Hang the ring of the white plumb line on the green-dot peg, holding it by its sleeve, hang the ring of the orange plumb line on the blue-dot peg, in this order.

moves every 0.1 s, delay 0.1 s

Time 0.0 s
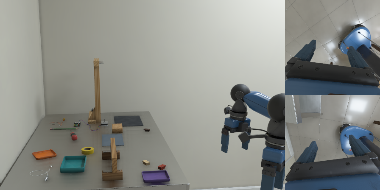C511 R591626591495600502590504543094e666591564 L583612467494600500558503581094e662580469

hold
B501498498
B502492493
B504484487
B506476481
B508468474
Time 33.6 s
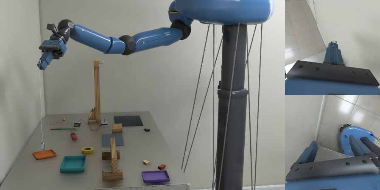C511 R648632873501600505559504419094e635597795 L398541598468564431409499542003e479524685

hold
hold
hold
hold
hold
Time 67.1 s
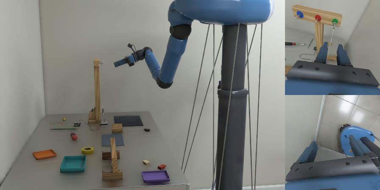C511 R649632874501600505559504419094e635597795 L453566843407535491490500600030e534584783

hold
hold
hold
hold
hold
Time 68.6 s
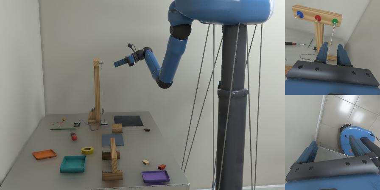C511 R649632874501600505559504419094e635597795 L453566843407535491490500600030e534584783

hold
hold
hold
hold
hold
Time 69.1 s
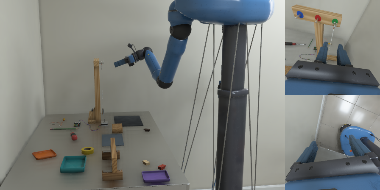C511 R649632874501600505559504419094e635597795 L453566843407535491490500600030e534584783

hold
hold
hold
hold
hold
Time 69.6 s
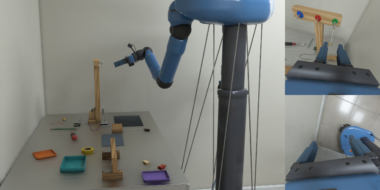C511 R649632874501600505559504419094e635597795 L453566843407535491490500600030e534584783

hold
hold
hold
hold
hold
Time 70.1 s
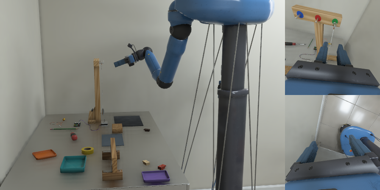C511 R649632874501600505559504419094e635597795 L453566843407535491490500600030e534584783

hold
hold
hold
hold
hold
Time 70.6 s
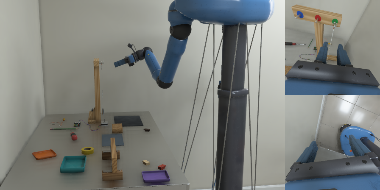C511 R649632874501600505559504419094e635597795 L453566843407535491490500600030e534584783

hold
hold
hold
hold
hold
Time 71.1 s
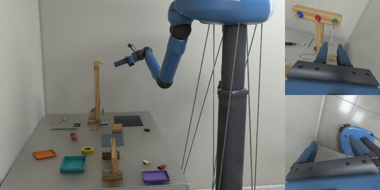C511 R649632874501600505559504419094e635597795 L453566843407535491490500600030e534584783

hold
hold
hold
hold
hold
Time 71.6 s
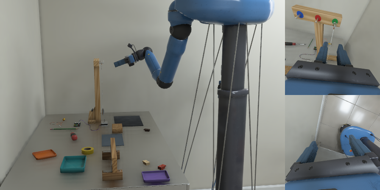C511 R649632874501600505559504419094e635597795 L453566843407535491490500600030e534584783

L500501495503499499500
L500503489508499499500
L500507480513498498500
L500511472518497497500
L499513462525496496500
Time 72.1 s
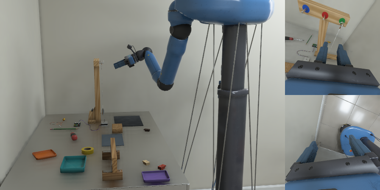C511 R649632874501600505559503419094e635597795 L453568837408538494488485598030e534586779

L499515454530495494500
L499516450532493493500
L499516450532492492500
L498516450532491490500
L496515452531491489500
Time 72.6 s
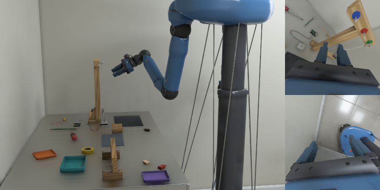C511 R648632873501600505559504419094e635597795 L452577811414550510472437572030e539595756

L489512459531490488500
L480508467530489487500
R500500500 L469504476529489486500
L460501484528488485500
L453499490528487484500
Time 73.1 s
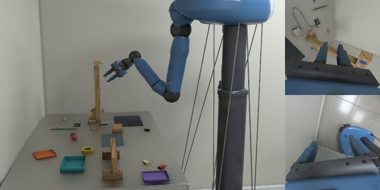C511 R649632873501600505559504419094e635597795 L441582792424560526443420519030e541597745

L449498493527487483500
L448497493526487482500
L448496492525487481500
L448497492524486480500
L448497493523485480500
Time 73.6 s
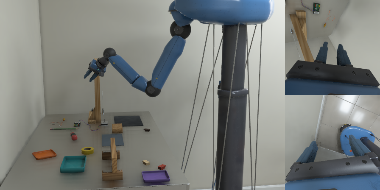C511 R649632873501600505559504419094e635597795 L412580788438567541421449466030e514589748

L449498495521486480500
L451499499518488481500
L456499505514490485500
L461500511510492489500
L467500518505495493500
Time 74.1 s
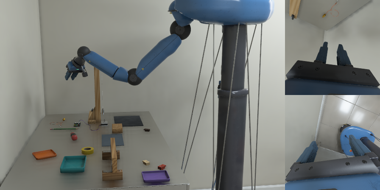C511 R648632873501600505559504419094e635597795 L385580787452570552423494436030e488572747

L471499524502498497500
L474500527
L476500528
L480500524
L484501520
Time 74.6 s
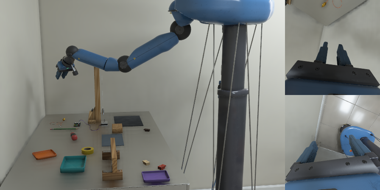C511 R649632873501600505559504419094e635597795 L370579800454571554425501434030e475554752

L490501514
L495500509
L498500506
hold
hold
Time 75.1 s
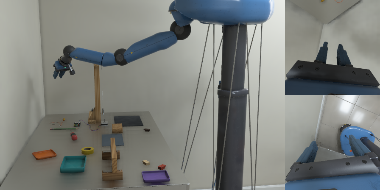C511 R649632873501600505559504419094e635597795 L365580805453571553425500434030e471545756

hold
hold
hold
hold
hold
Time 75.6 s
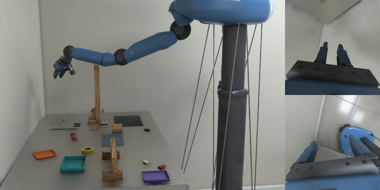C511 R649632873501600505559504419094e635597795 L365580805453571553425500434030e471545756

hold
hold
R500502500 L500502500
R500506500e500507500 L500507500e500507500
R500511500e500513500 L500511500e500513500
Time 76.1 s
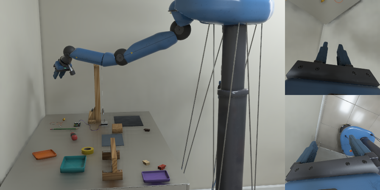C511 R649633873501600505559504419094e635597795 L365581805453571553425500434030e471545756

R500515500e500517501 L500515500e500517500
R500518500e500519500 L500518500e500519500
R500522500e500520499 L500522500e500521500
R500526500e500520498 L500525500e500521500
R500523500e500520499 L500523499e500521500
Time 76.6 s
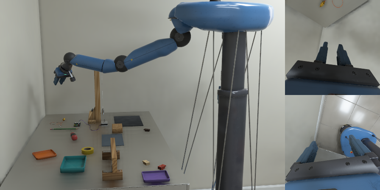C511 R649644873501600505559503419094e635607795 L365591805453571553425500434030e471554756

R500521500e500520500 L501521499e500521500
R501520500e500520500 L501520500e500520500
R501519500e500520500 L500519500e500520500
R500519500e500520500 L500519500e500520500
R500518500e500520500 L500518500e500520500
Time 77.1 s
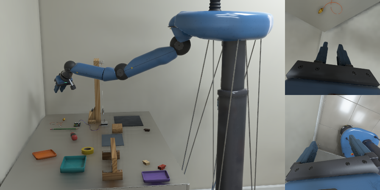C511 R649656873501600505559504419094e635618795 L365603805453571553425500434030e471566756

R500519500e500520500 L500519500e500520500
R500519500e500520500 L500519500e500520500
R500520500e500520500 L500520500e500520500
R500520500e500520500 L500519500e500520500
R500520500e500520500 L500520500e500521500
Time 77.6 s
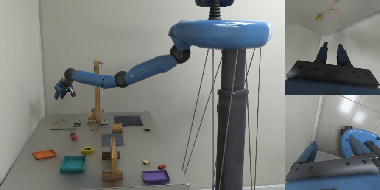C511 R649667873501600505559504419094e635629795 L365614805453571553425500434030e471577756

R500521500e500520500 L500521500e500521500
R500520500e500520500 L501520500e500521500
R500519500e500520500 L501519500e500520500
R500519500e500520500 L500519500e500520500
R500519500e500520500 L500519500e500520500
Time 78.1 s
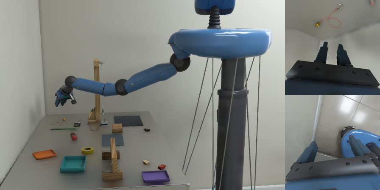C511 R648678873501600505559504419094e635640795 L366626805453571553425500434030e471588756

R500519500e500520500 L500518500e500520500
R501520500e500520500 L500520500e500520500
R501520500e500520500 L500520500e500520500
R500519500e500520500 L500519500e500520500
R500519500e500520500 L500519499e500520500
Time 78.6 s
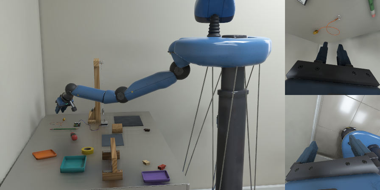C511 R649689873501600505559504419094e635652795 L366637805453571553425500434030e471600756

R500518500e500520500 L500518499e500520500
R500514500e500520501 L500514500e500519500
R500510500e500515501 L500510500e500515500
R500506500e500508500 L500505500e500508500
hold
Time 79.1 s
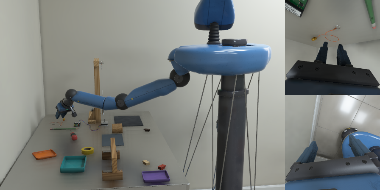C511 R649697874501600505559504419094e635662795 L365645805453571553425500434030e471610756

hold
hold
hold
hold
hold
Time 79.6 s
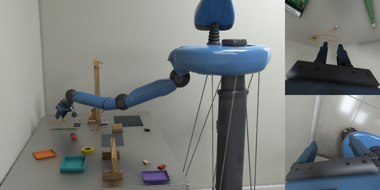C511 R649697874501600505559504419094e635663795 L365645805453571553425500434030e471610756

hold
hold
hold
hold
hold
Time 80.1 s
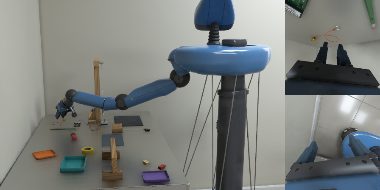C511 R649697874501600505559504419094e635663795 L365645805453571553425500434030e471610756

hold
hold
hold
hold
hold
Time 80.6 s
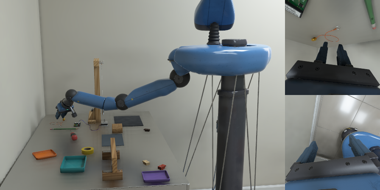C511 R649697874501600505559504419094e635663795 L365645805453571553425500434030e471610756

hold
hold
hold
hold
hold
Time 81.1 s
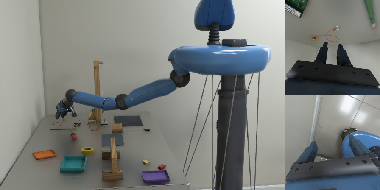C511 R649697874501600505559504419094e635663795 L365645805453571553425500434030e471610756

hold
hold
hold
hold
hold
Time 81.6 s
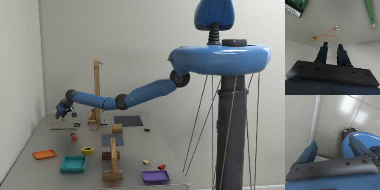C511 R649697874501600505559504419094e635663795 L365645805453571553425500434030e471610756

hold
hold
hold
hold
hold
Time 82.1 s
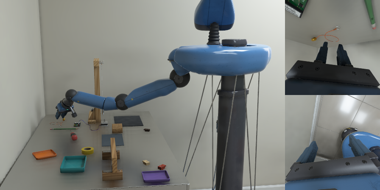C511 R649697874501600505559504419094e635663795 L365645805453571553425500434030e471610756

hold
hold
hold
hold
hold
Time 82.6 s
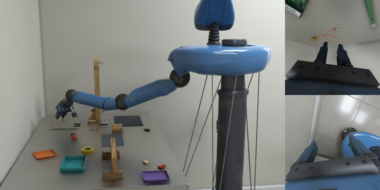C511 R649698874501600505559504419094e635663795 L365645805453571553425500434030e471610756

hold
hold
hold
hold
hold
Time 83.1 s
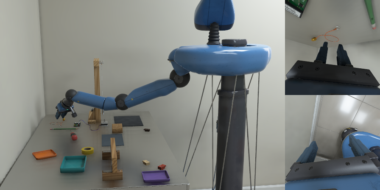C511 R649698874501600505559504419094e635663795 L365645805453571553425500434030e471610756

hold
hold
hold
hold
hold
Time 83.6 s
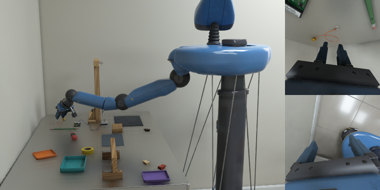C511 R649698874501600505559504419094e635663795 L365645805453571553425500434030e471610756

hold
hold
hold
hold
hold
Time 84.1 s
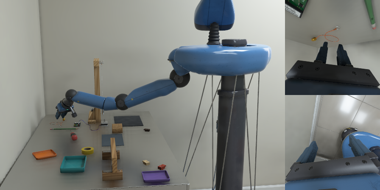C511 R649698874501600505559504419094e635663795 L365645805453571553425500434030e471610756

hold
hold
hold
hold
hold
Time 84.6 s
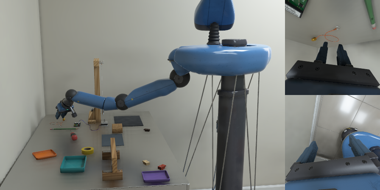C511 R649698874501600505559504419094e635663795 L365645805453571553425500434030e471610756

hold
hold
hold
hold
hold
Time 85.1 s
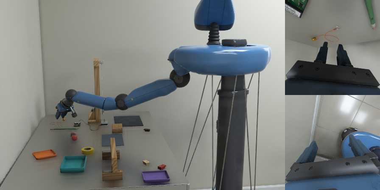C511 R649698874501600505559504419094e635663795 L365645805453571553425500434030e471610756

hold
hold
hold
hold
hold
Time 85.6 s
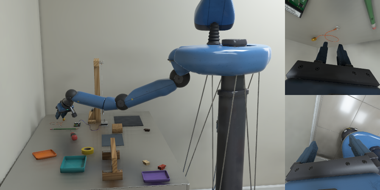C511 R649698874501600505559504419094e635663795 L365645805453571553425500434030e471610756

hold
hold
hold
hold
hold
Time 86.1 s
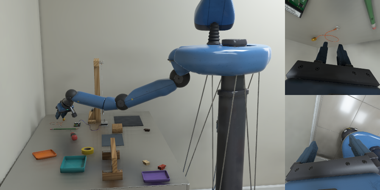C511 R649698874501600505559504419094e635663795 L365645805453571553425500434030e471610756

hold
hold
hold
hold
hold
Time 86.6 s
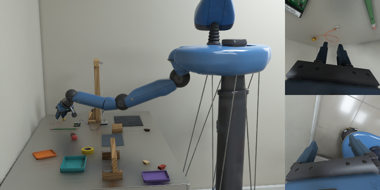C511 R649698874501600505559504419094e635663795 L365645805453571553425500434030e471610756

hold
hold
hold
hold
hold
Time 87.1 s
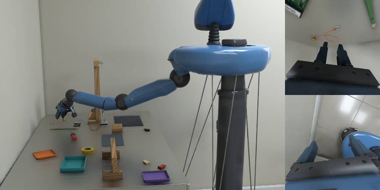C511 R649698874501600505559504419094e635663795 L365645805453571553425500434030e471610756

hold
hold
hold
hold
hold
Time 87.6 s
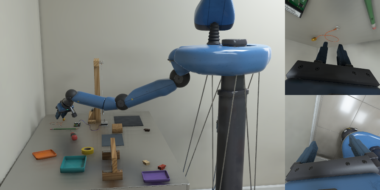C511 R649698874501600505559504419094e635663795 L365645805453571553425500434030e471610756

hold
hold
hold
hold
hold
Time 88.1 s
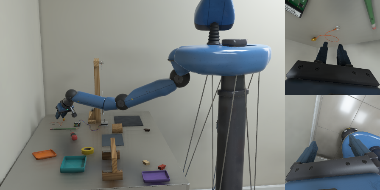C511 R649698874501600505559504419094e635663795 L365645805453571553425500434030e471610756

hold
hold
hold
hold
hold
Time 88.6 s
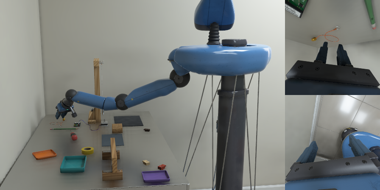C511 R649698874501600505559504419094e635663795 L365645805453571553425500434030e471610756

hold
hold
hold
hold
hold
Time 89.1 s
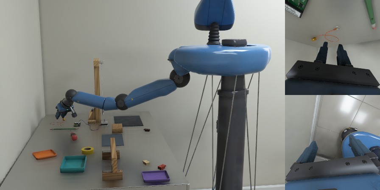C511 R649698874501600505559504419094e635663795 L365645805453571553425500434030e471610756

hold
hold
hold
hold
hold
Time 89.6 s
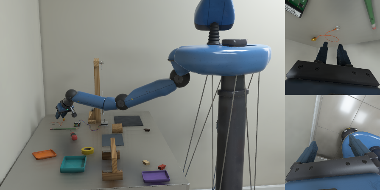C511 R649698874501600505559504419094e635663795 L365645805453571553425500434030e471610756

hold
hold
hold
hold
hold
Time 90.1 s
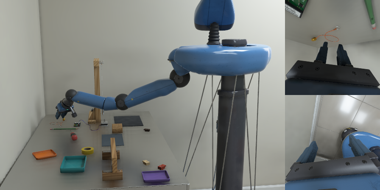C511 R649698874501600505559504419094e635663795 L365645805453571553425500434030e471610756

hold
hold
hold
hold
hold
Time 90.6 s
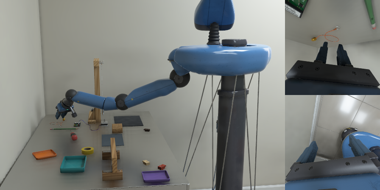C511 R649698874501600505559504419094e635663795 L365645805453571553425500434030e471610756

hold
hold
hold
hold
hold
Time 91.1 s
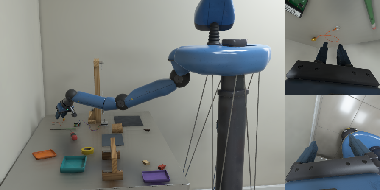C511 R649698874501600505559504419094e635663795 L365645805453571553425500434030e471610756

hold
hold
hold
hold
hold
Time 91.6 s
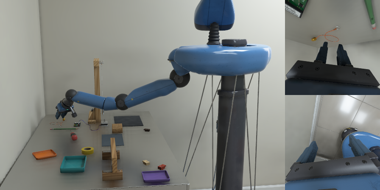C511 R649698874501600505559504419094e635663795 L365645805453571553425500434030e471610756

hold
hold
hold
hold
hold
